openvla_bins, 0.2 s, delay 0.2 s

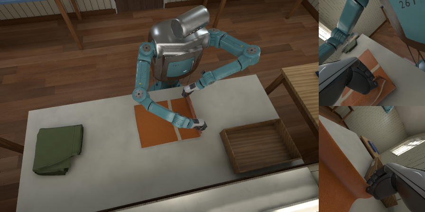R 262 148 1173, 29 57 77, 94 -33 -11, 1, tips 16 42 123, 23 58 125, 4 58 125. L 199 -83 1288, -3 45 89, 98 -17 12, 1, tips 15 -41 122, 16 -57 125, 4 -56 124. Base. Camera 1208, 3 -45 -89

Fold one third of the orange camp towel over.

111 131 126 130 131 125 0 128 128 128 128 128 128 128 128 128 109 131 126 129 132 126 0 128 128 128 128 128 128 128 128 128 128 128 128
